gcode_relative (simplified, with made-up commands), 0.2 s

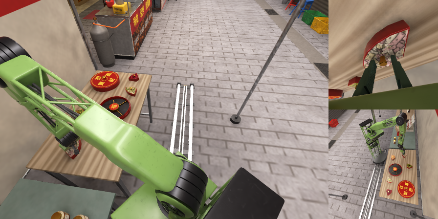R 794 242 840, 46 11 -88, -23 97 0, 38. Base. Camera -4 141 1782, 48 -46 -75, -69 -72 0

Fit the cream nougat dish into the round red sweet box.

G91 G1 X0.0 Y0.0 Z0.0 A0.0 B0.0 C0.0 S0.0
